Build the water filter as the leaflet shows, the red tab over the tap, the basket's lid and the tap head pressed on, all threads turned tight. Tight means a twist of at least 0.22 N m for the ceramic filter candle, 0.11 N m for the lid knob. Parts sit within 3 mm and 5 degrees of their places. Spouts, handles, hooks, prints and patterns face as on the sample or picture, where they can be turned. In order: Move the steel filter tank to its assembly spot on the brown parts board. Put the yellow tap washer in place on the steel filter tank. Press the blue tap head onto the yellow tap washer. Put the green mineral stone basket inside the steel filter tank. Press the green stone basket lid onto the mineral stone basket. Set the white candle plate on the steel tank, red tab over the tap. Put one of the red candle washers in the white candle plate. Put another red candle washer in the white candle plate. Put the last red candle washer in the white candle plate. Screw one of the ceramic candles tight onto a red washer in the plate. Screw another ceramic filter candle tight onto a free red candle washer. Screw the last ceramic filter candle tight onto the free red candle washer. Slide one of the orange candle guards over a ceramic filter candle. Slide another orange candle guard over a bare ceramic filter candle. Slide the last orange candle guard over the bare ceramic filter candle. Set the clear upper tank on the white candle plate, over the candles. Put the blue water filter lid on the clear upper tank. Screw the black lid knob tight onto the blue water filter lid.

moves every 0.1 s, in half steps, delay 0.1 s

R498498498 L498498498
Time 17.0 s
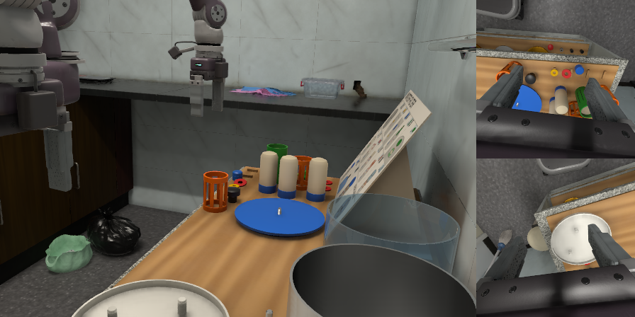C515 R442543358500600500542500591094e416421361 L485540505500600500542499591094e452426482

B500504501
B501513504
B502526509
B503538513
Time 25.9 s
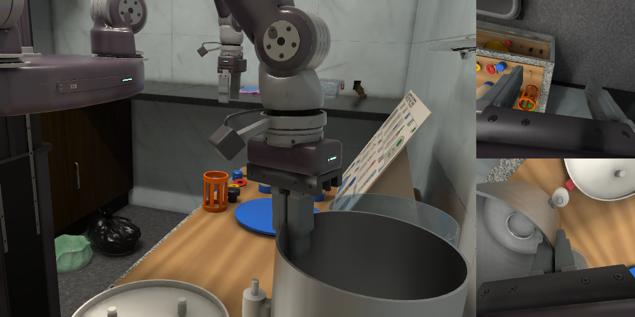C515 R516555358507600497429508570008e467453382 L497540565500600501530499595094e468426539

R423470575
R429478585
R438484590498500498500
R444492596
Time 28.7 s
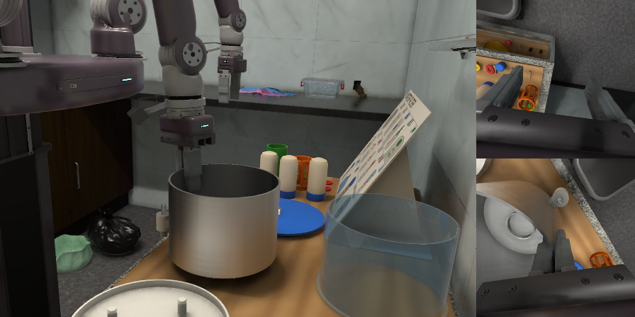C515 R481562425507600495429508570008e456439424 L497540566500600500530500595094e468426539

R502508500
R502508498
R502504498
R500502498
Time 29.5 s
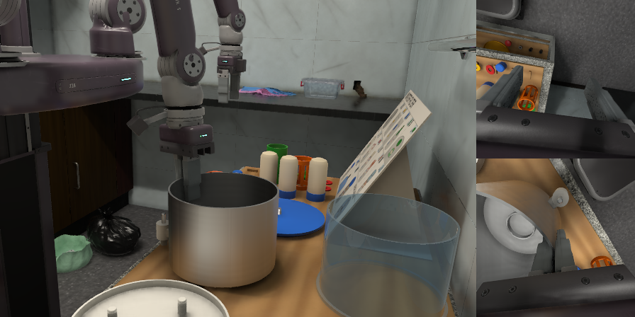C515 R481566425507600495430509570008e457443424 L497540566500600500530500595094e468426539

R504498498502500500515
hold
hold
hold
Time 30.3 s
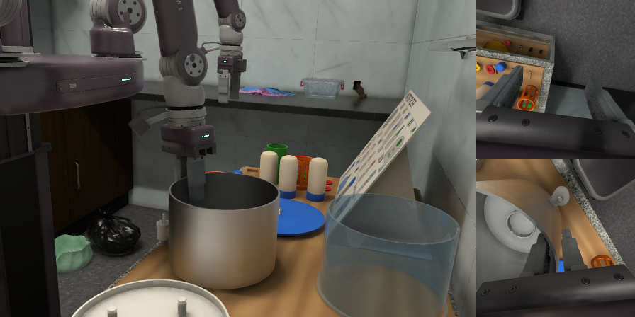C515 R482566425507600496429508570023e458443424 L497540566500600500530500595094e468426539

hold
R496498498
R494500498
R494502500
hold
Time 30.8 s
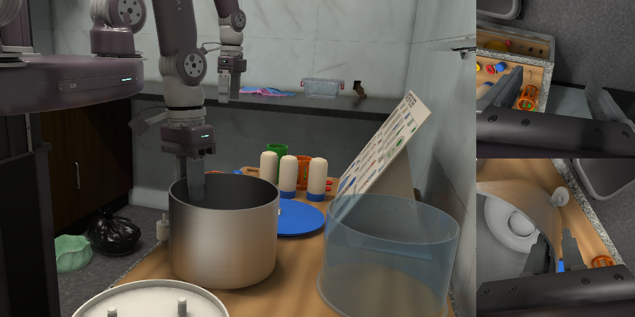C515 R481567425507600496430508571023e458443424 L497540566500600500530500595094e468426539

hold
R496496498 L498498498
R496486498 L499502488500496500500
R498474498 L498508474500490500491
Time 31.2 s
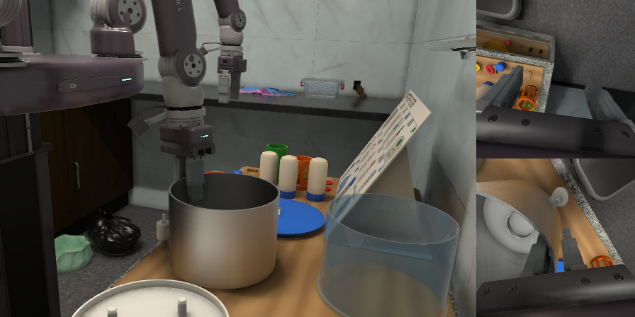C515 R481566425507600496430508570023e458443424 L497541565500600500530500595094e468426539

R498456498 L501520452500482500500
R498442496500502500500 L502528432500474500488
R497442490502516502500 L505534416500468500500
R496450476504532502500 L504540408500464498491
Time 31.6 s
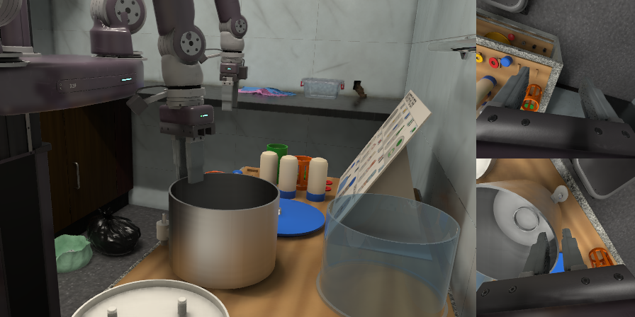C515 R481556425507600495431508572023e455435423 L498546554500600500515500599077e471427535

R495458448504544500500 L506542403500462498500
R493466420504546500500 L506542401500462498492
R492472404504542502500 L506542401500462498500
R489478396502538502503 L504542402500462500494
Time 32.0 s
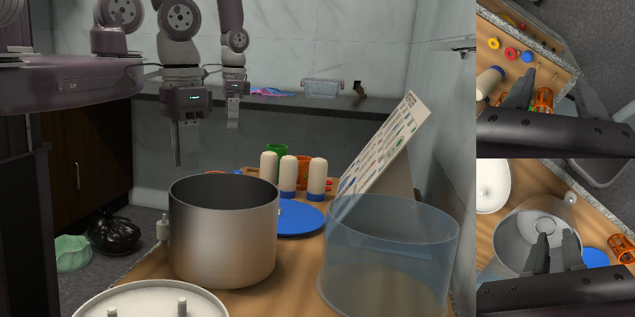C515 R480548412506600497456505590023e451427416 L500555534500600501487499599060e479431526

R489480394502538500500 L504542404498466500500
R491482394502540500500 L506544403498470498493
R491482394502542502500 L506548405498470498500
R489484392500544502500e496500466 L506550409500468498488e523548428
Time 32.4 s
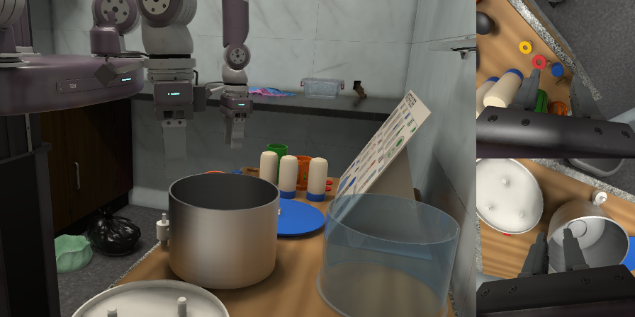C515 R479544390504600498483502599026e448424402 L502565513500600500463500593047e488438513

R491484392500546502500e488500443 L503552426500460498500e512552437
R489484392502546502500e486506443 L504550446500454498500
R489484394500540500500 L504540472500466500500
R489486394500536502500 L503528492500484500500
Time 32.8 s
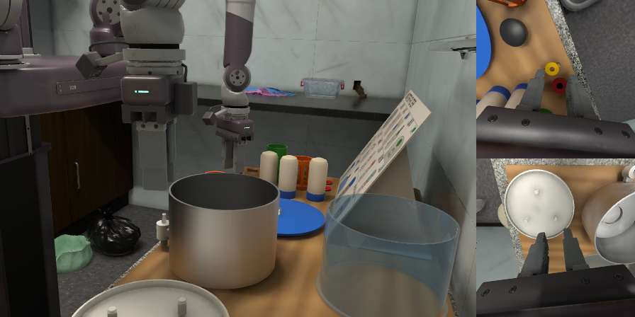C515 R478541371503600499513500599026e444425389 L502576500501600500440500580035e493449500

R491488396500538502500 L502512500500494498500
R491494398500542502503 Le472508502
R490504414498548502500 Le472504504
R492514436498550502500 Le474504504
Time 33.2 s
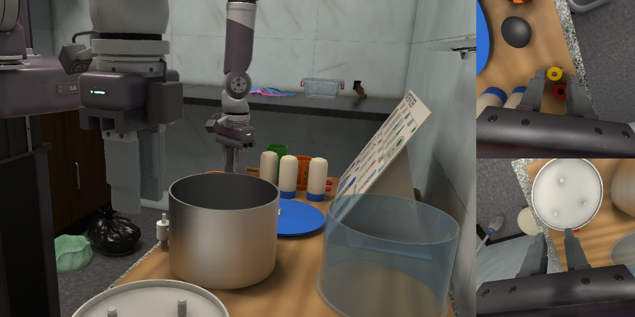C515 R476539347502600500544499590029e442428378 L503579498501600500434500575035e494453499

R496520464500540502500 Le476506504
R499522488500524502500 Le476506504
R498514500498510500500 Le476506504
R498504502 L498500502e476506504
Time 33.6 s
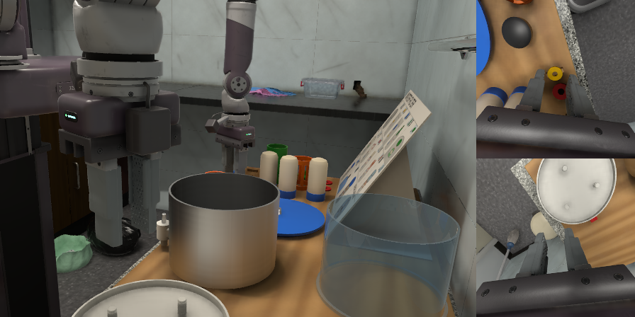C515 R476544340500600501565499576029e443433372 L503579498501600500434500575035e494453499

Le476506504
R498498502500500500500 Le476506504
hold
hold
L500506502
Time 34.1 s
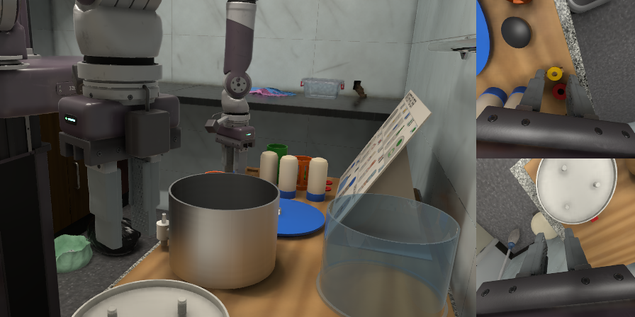C515 R476544340500600500565500576029e444434372 L503579498501600500434500575035e494453499

R498498500 L502512502
L502522502500498500500
L500528502
L500526502
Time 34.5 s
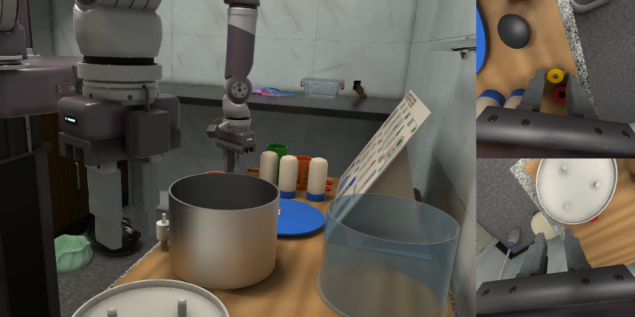C515 R476544340500600500565500576029e444434372 L503583498501600501434500575035e495456499

L498518500498500500500
hold
hold
hold
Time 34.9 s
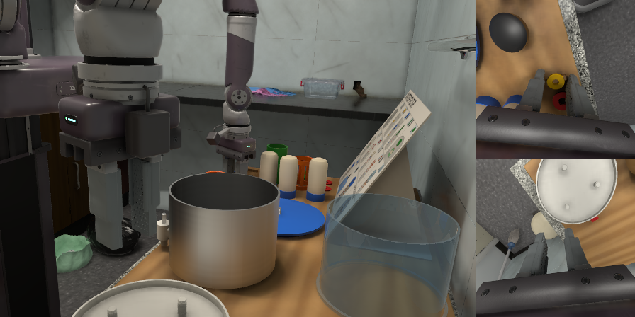C515 R476544340500600500565500576029e444434372 L503587498500600500434500575035e494460499

L500500502500500500481
hold
hold
L498498500
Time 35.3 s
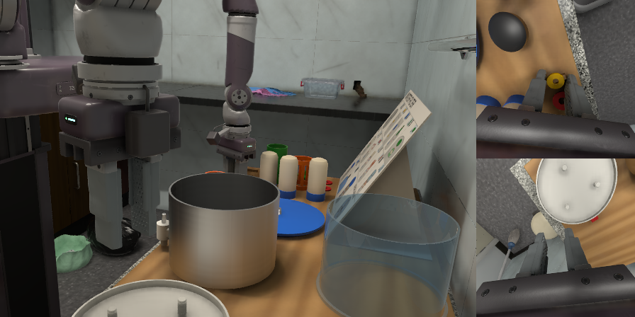C515 R476544340500600500565500576029e444434372 L503587499500600500434500575031e494460499

hold
hold
hold
L500498500500496500510
hold
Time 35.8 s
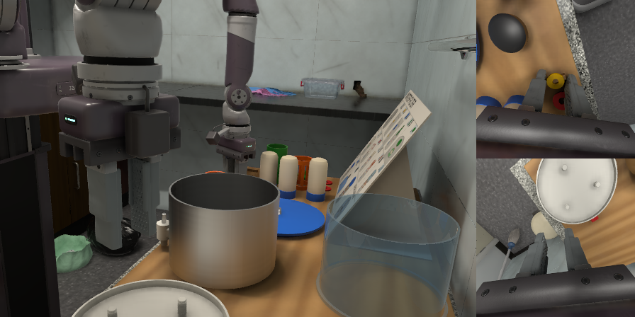C515 R476544340500600500565500576029e444434372 L503587499500600500435500576031e495460499

L498498502
L498486502
L498472500
L498466500
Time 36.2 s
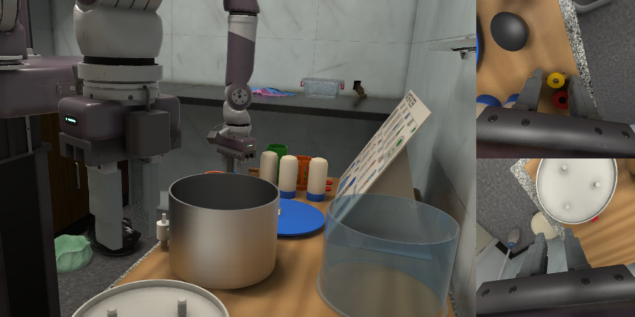C515 R476544340500600500565500576029e444434372 L504585499500600500434500575041e495459499

L498468500
L498480502
hold
hold
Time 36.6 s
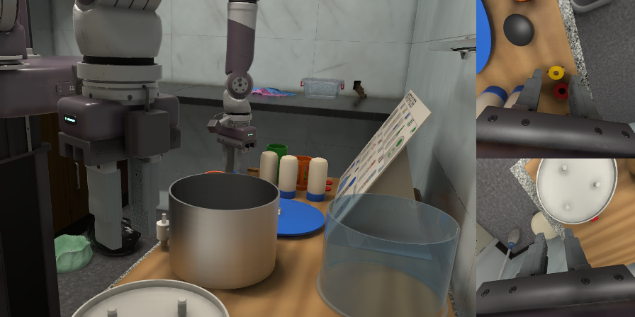C515 R476544340500600500565500576029e444434372 L503579498500600500433500575041e495453499

hold
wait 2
L496498500
hold
hold
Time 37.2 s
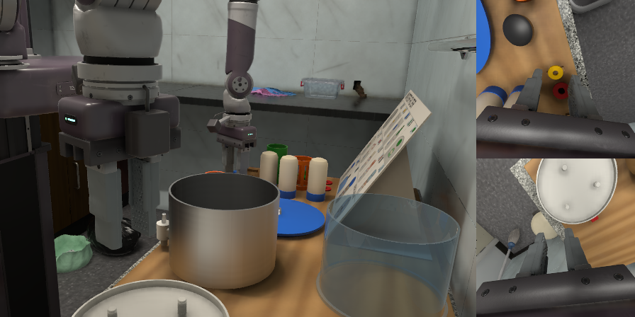C515 R476544340500600500565500576029e444434372 L503579498500600500434500575041e495453499

L498500502
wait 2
L498504502500502500497
L498512502
Re502500500 L498522502500500498497e490526501
Re502498500 L500528500e486532501
